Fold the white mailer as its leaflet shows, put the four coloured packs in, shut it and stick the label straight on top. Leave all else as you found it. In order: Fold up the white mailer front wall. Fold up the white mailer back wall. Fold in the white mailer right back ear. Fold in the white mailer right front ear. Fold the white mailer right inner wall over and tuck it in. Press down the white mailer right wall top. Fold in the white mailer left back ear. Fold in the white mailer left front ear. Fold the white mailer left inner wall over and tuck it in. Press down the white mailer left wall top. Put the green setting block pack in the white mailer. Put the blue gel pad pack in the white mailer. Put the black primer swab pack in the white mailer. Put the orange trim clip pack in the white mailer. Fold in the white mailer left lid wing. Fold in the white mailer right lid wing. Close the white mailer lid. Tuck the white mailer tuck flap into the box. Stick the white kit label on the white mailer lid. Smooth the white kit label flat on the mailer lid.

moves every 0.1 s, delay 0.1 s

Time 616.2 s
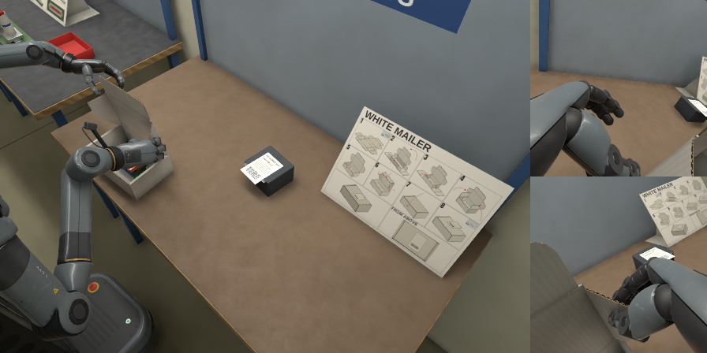C551 R410689441501558582600500499000t517541622i524556624m506555624r487554620e385696319 L363688502556557440427500432063t517493624i527414625m506414625r484414621e239651474

hold
R500499500501500501500
hold
L499500499
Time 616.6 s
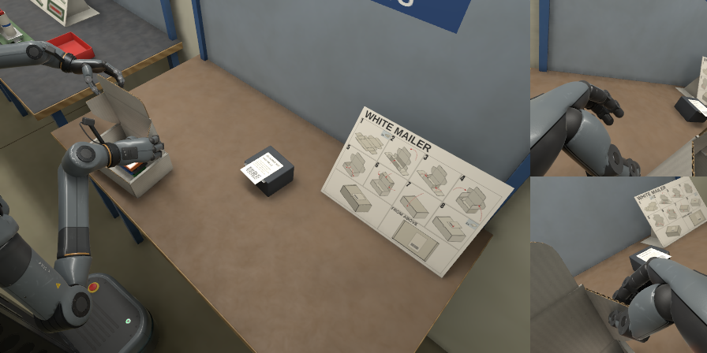C551 R410689442505558581600500494000t517541622i524556624m506555624r487554620e383698322 L363688502556557440427500432063t517493624i527414625m506414625r484414621e239651474

L492501494500499500500
L485501488500498500500
L483502485
L486501484t500501500i500499500m500499500r500499500
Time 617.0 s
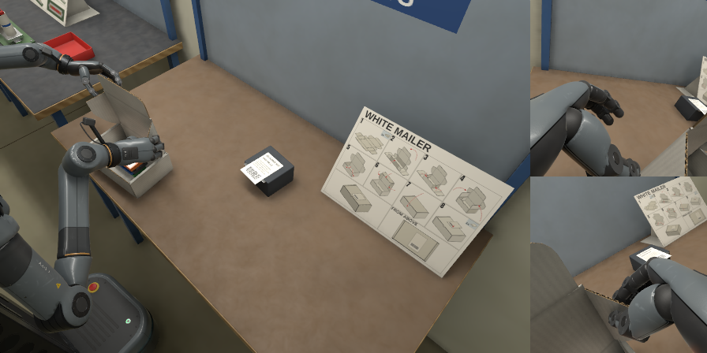C551 R410689442504558582600500495000t517541622i524556624m506555624r487554620e383698322 L360688500557557441428499431063t517493624i527414625m506414625r484414621e235649472

L497501485499505500500
L508501487499510499500t500502500i500498500m500498500r500498500
L515502488499513499500
L517501488499514500500
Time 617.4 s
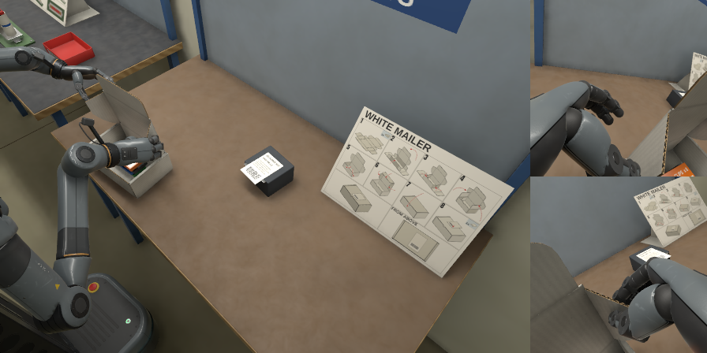C551 R409689442504558582600500495000t517541622i524556624m506555624r487554620e383698322 L358689493553557437424500436065t517494624i527413625m506413625r484413621e233650471

L514500487499514500500
L510500486499512499500
L507500486499509499500
L507500486499508500500
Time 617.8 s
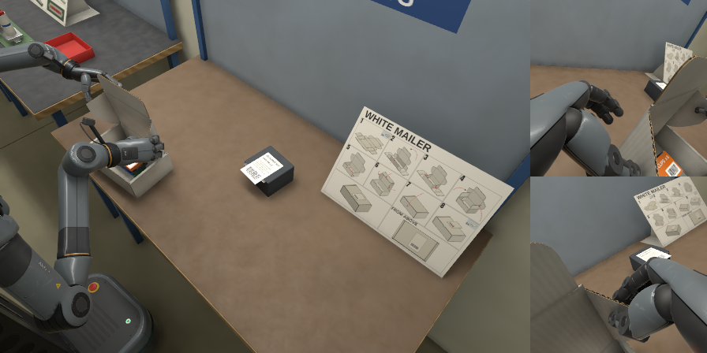C551 R410689442504558582600500494000t517541622i524556624m506555624r487554620e383698322 L363689488540555427412500452067t517495624i527412625m506412625r484412621e242657473

L507500487499507500500
L508500488499507499500
L508501488499506499500t501499500i500501500m500501500
L507501489499505500500
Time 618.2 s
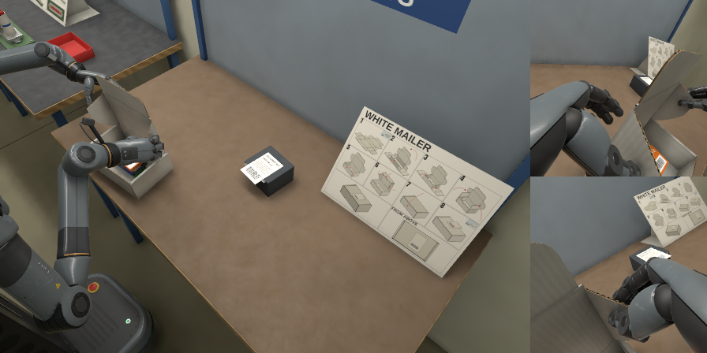C551 R410689442504558582600500494000t517541622i524556624m506555624r487554620e383698322 L366689482532553422407500462067t516495624i527412625m506412625r484412621e246660474

L505500493t501498500
L502500497500501500500
hold
hold
